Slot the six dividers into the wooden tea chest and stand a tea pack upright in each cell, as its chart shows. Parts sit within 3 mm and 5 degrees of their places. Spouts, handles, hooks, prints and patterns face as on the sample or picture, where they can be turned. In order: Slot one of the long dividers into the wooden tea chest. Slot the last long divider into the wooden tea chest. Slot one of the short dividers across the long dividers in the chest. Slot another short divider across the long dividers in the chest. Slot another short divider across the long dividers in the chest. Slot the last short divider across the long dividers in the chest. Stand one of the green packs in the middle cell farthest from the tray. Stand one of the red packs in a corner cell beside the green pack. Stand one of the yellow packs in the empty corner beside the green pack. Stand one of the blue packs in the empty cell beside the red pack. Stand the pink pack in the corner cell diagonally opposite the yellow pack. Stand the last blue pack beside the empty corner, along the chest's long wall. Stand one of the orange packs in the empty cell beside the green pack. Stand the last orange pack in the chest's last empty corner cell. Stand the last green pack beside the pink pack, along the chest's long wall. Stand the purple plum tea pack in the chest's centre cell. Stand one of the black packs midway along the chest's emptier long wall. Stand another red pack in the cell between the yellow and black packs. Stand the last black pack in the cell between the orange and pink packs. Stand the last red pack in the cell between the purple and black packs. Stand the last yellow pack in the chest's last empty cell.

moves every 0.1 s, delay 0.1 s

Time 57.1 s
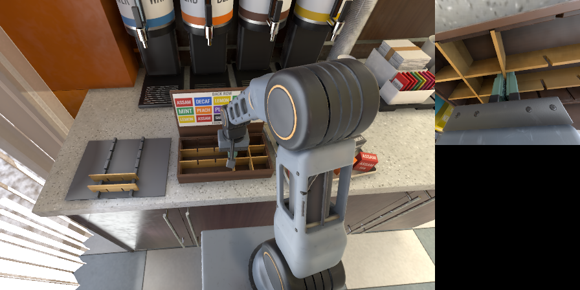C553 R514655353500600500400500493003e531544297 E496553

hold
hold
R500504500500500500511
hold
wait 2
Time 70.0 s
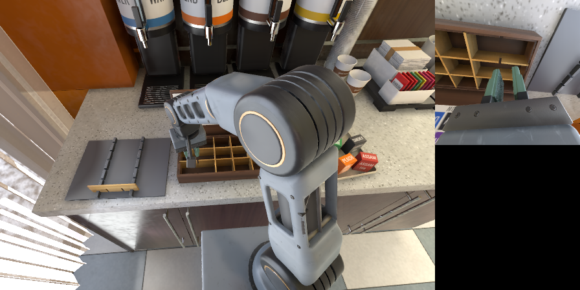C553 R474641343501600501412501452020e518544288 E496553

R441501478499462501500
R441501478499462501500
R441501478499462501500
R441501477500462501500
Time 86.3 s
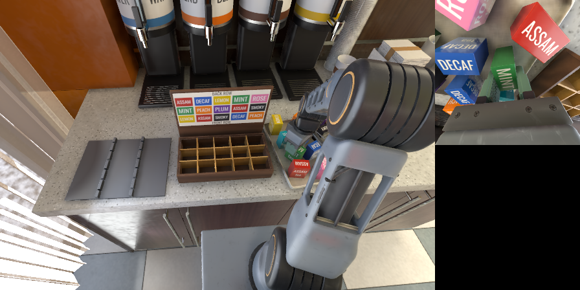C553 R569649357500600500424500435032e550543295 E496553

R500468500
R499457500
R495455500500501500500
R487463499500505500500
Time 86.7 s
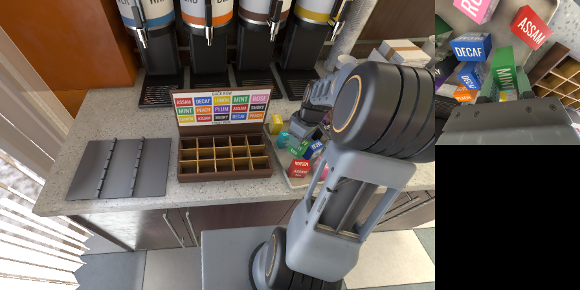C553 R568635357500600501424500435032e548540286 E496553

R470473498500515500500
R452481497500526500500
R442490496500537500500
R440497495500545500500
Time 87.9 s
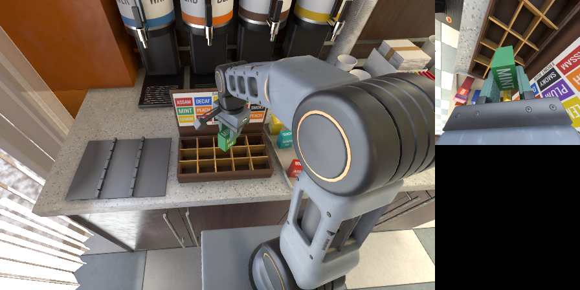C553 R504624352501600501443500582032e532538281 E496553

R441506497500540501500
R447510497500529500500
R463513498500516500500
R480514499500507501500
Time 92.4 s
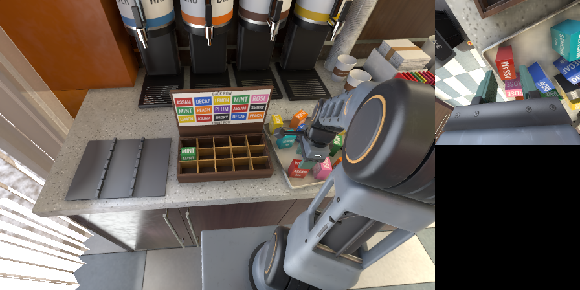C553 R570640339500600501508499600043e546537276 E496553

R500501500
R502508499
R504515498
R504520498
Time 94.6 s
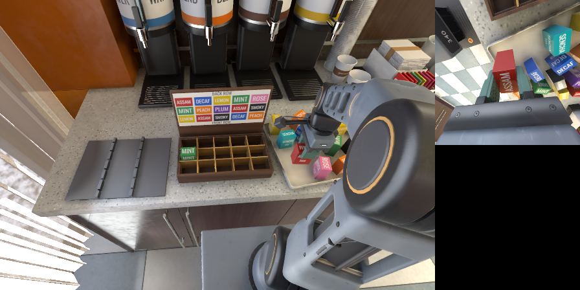C553 R563626340501600500493500600032e542536267 E496553

R454496512500454500500
R456499511500450501500
R458501511500450501500
R459501512500451500500
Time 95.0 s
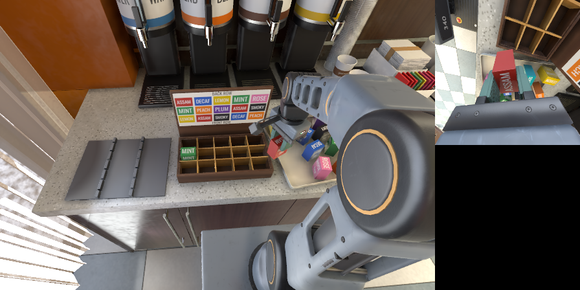C553 R542624345500600501428500569032e541536269 E496553

R459501512500451500500
R458501511499451500500
R458501511499451500500
R459500511500451500500
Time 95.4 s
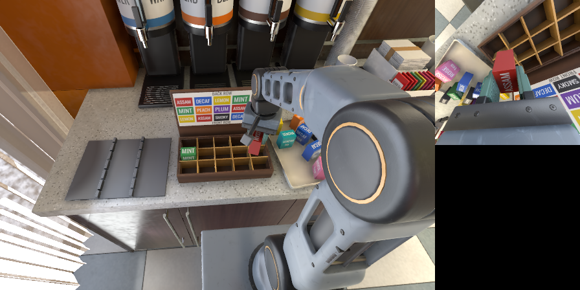C553 R527624349501600500401501515032e538537275 E496553

R459500511500450501500
R459501511500451501500
R459501511500452500500
R459500511500452500500
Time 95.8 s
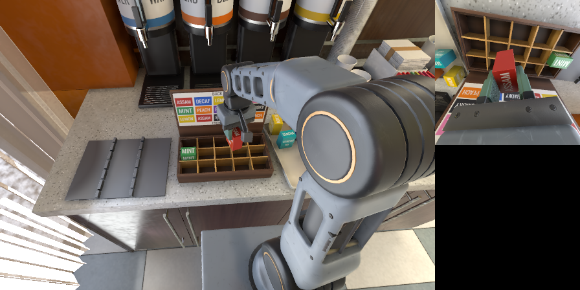C553 R510625354501600501415501447032e534538282 E496553

R459500511500452500500
R457500511500451500500
R456501512500453500500
R453505512500460500500
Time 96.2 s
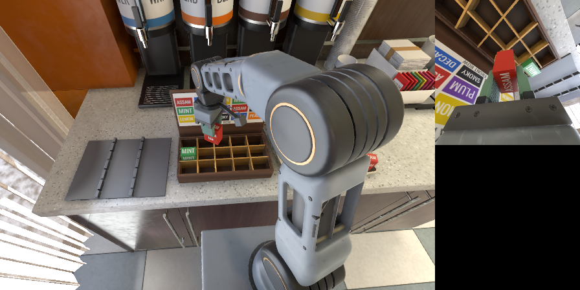C553 R492624358501600501469501405032e526542289 E496553

R454510512500470500500
R467513509500483501500
R483513505500493501500
R495508502
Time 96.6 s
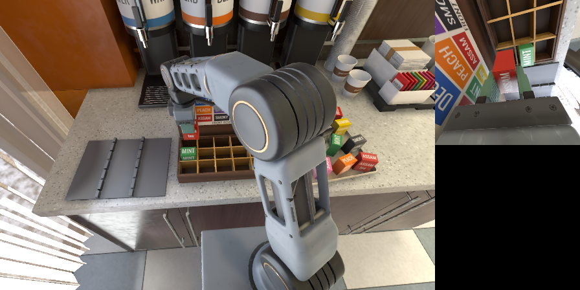C553 R476629363501600501506501400032e519547296 E496553

hold
hold
hold
hold
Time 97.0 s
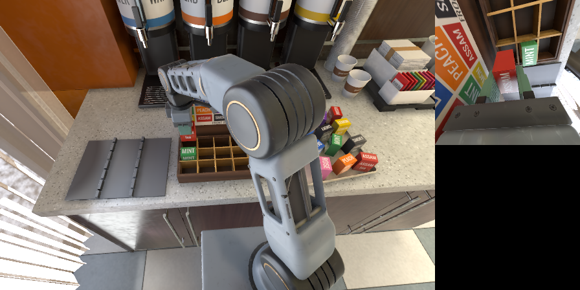C553 R475630363500600501506501400032e518547297 E496553

hold
R499507499
R498516499499500501500
R498525499
R499529500
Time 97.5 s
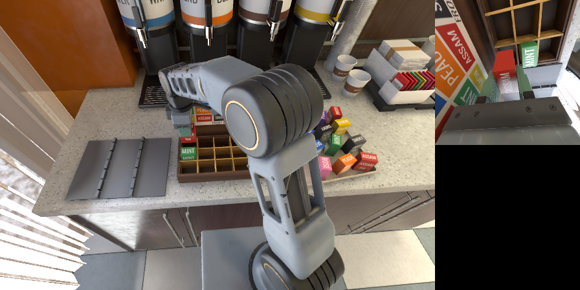C553 R475636362499600500506500400032e517548299 E496553

R499531499
R499528500
R500521500
R500514500500500500506
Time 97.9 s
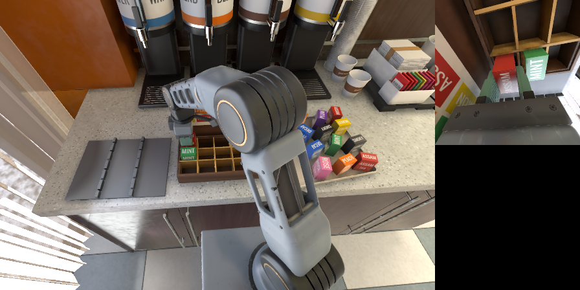C553 R475647362499600500506500400032e515552302 E496553

R500507500
hold
hold
hold
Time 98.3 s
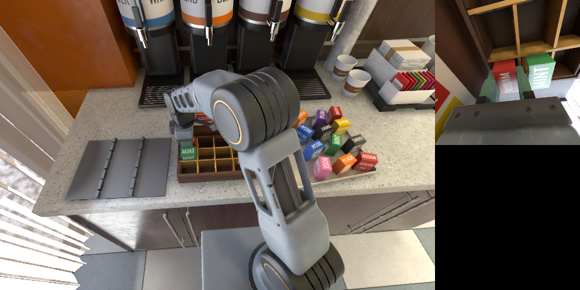C553 R475649362499600500506500400038e514552303 E496553

hold
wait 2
R500493500
R501486499500501500505
R504477497500502501500
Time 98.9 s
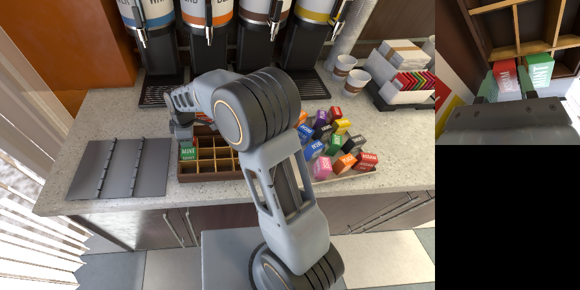C553 R475645362499600500505500400038e515551302 E496553

R511472494500505500500
R526475489500514500500
R541483483500524500500
R552492482500531500500
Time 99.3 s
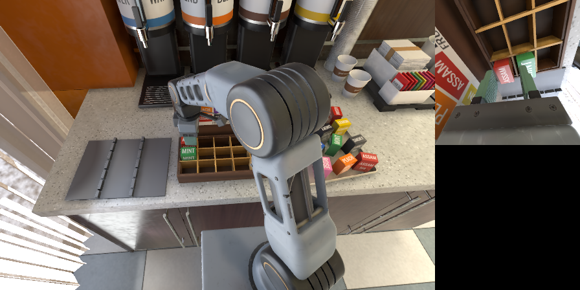C553 R487636357499600501481500402043e522545294 E496553

R559497483499534499500
R563499486499534499500
R564500489500533499500
R564500492500532499500
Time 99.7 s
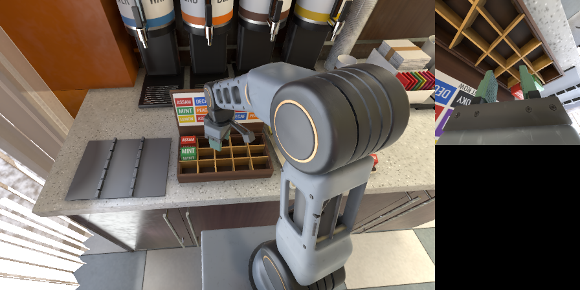C553 R510636352499600501442500418043e533539285 E496553

R564500495500531499500
R565500500500532500500
R565501504500533500500
R564501511499534499500
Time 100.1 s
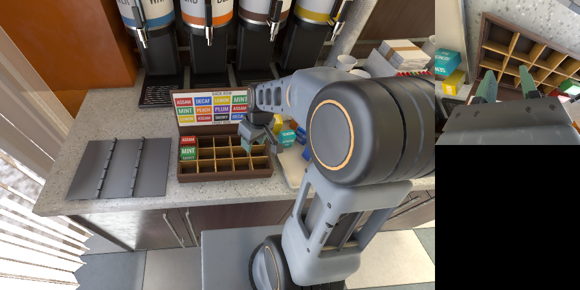C553 R536636351499600501412499453043e540538281 E496553

R562500518499534499500
R555500529500528499500
R547500540500520499500
R531501552500511499500
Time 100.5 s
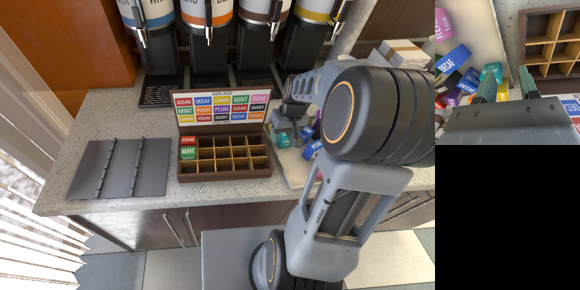C553 R559636362499600500400499490043e546541291 E496553

R515503559
R499506556
R491507550
R489509535
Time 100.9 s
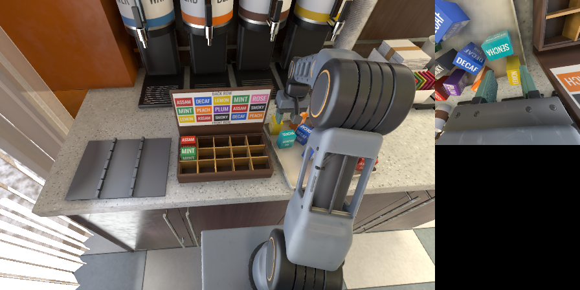C553 R561638384500600500400500494043e548551308 E496553

R492509521
R496506509
hold
hold
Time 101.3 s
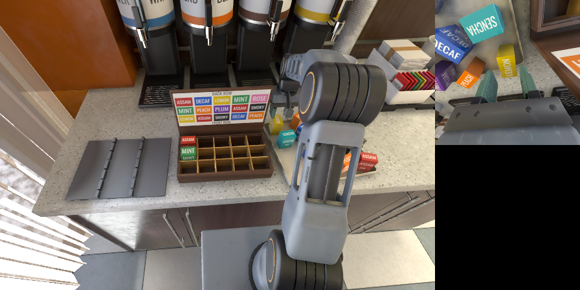C553 R559640389500600500400500494043e548554313 E496553

hold
R500508500500501500500
R500516499500502500500
R500521499
R500520500500500500487
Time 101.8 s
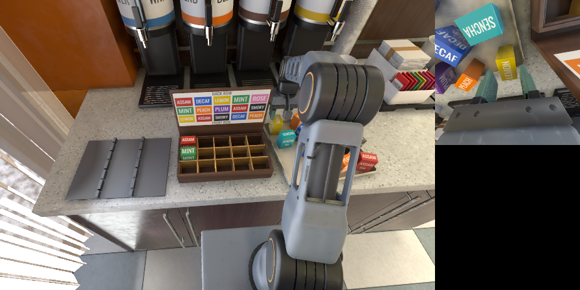C553 R559644389500600500400500496043e548556314 E496553

R500515500
R500508500
R500502500
hold
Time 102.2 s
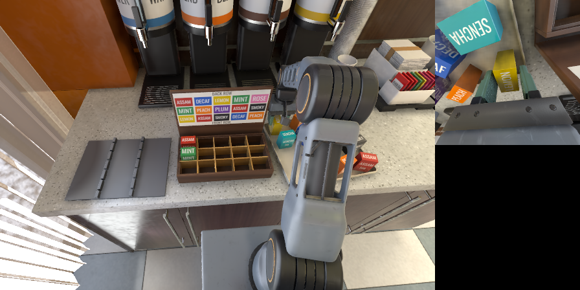C553 R559649389500600500400500495033e548557316 E496553

hold
hold
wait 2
R500493500
R500484500
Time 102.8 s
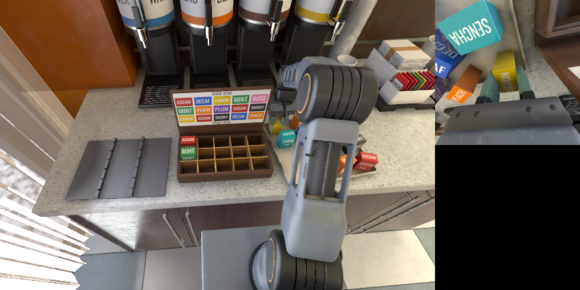C553 R559648389500600500400500495032e548557316 E496553

R500470500
R500460499
R501460497
R503465492
